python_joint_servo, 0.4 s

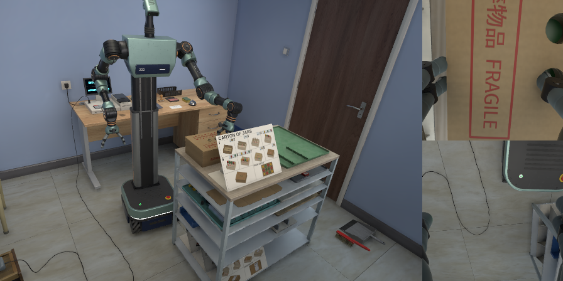R joints -52 11 113 8 -60 -90, 98 -279 801, 0 1 -100, -9 100 1, 126, tips 0 -75 146, 12 74 147, -12 74 147. L joints 37 13 56 27 -94 1, 607 294 972, 4 -28 -96, -99 -13 0, 89, tips 0 54 146, 12 -52 147, -12 -53 146. Torso joints 886. Base. Camera 1911 -539 1751, -78 45 -45, 46 88 9
right.servo_j([-0.915, 0.192, 1.965, 0.145, -1.041, -1.577])
right.gripper.move(0.126)
right.move_thumb(0.000, -0.075, 0.146)
right.move_index(0.012, 0.074, 0.147)
right.move_middle(-0.012, 0.074, 0.147)
left.servo_j([0.653, 0.234, 0.974, 0.471, -1.636, 0.015])
left.gripper.move(0.089)
left.move_thumb(0.000, 0.054, 0.146)
left.move_index(0.012, -0.052, 0.147)
left.move_middle(-0.012, -0.053, 0.146)
torso.move(0.886)
base.move(0.000, 0.000, 0.000)

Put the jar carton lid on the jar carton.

right.servo_j([-0.914, 0.192, 1.965, 0.145, -1.042, -1.577])
left.servo_j([0.656, 0.232, 0.960, 0.469, -1.626, 0.010])
left.gripper.move(0.091)
left.move_thumb(0.000, 0.055, 0.146)
left.move_index(0.012, -0.054, 0.147)
left.move_middle(-0.012, -0.055, 0.146)
